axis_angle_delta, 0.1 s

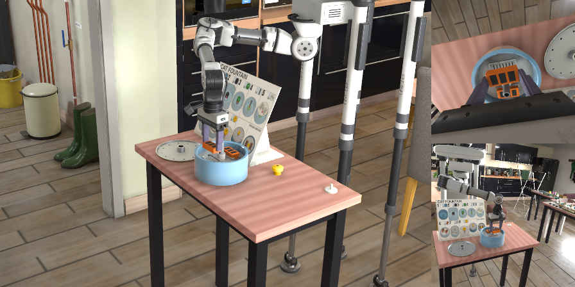R 712 207 925, 1 0 -100, 20 -98 0, 64. Base. Camera 1495 1881 1763, -39 -82 -41, -91 42 1

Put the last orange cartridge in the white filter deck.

position: -0.1 0.0 -1.6; rotation: 0.19 -0.12 -0.97 2.3; gripper: 5.8
base: 0.0 0.0 0.0
